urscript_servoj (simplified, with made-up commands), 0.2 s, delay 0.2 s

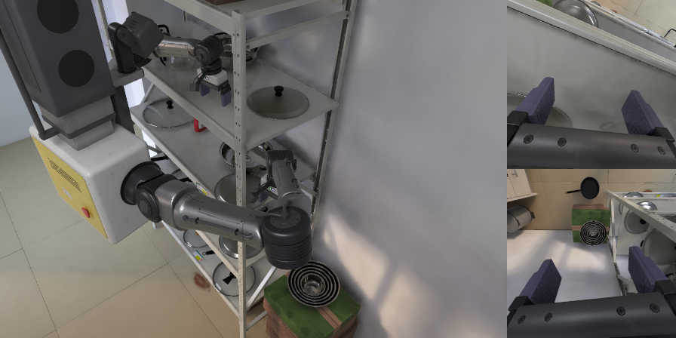R joints -11 105 7 133 97 -77 45, 337 -394 638, 0 0 -100, 0 100 0, 94. L joints 111 15 -83 95 -74 99 -98, 465 -14 822, 10 0 -100, 1 100 0, 94. Torso joints 668. Base. Camera -324 -844 1484, 58 48 -66, 65 -76 1
right: servoj([-0.1920, 1.8268, 0.1178, 2.3283, 1.7011, -1.3416, 0.7839])
right: rq_move(0)
left: servoj([1.9384, 0.2578, -1.4503, 1.6627, -1.2884, 1.7313, -1.7033])
left: rq_move(0)
set_torso([0.668])
set_base([0.000, 0.000, 0.0000])

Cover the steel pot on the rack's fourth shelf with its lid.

right: servoj([-0.1896, 1.8268, 0.1179, 2.3282, 1.7031, -1.3432, 0.7833])
left: servoj([1.9988, 0.1222, -1.4876, 1.4788, -1.5194, 1.6453, -1.8217])
left: rq_move(81)
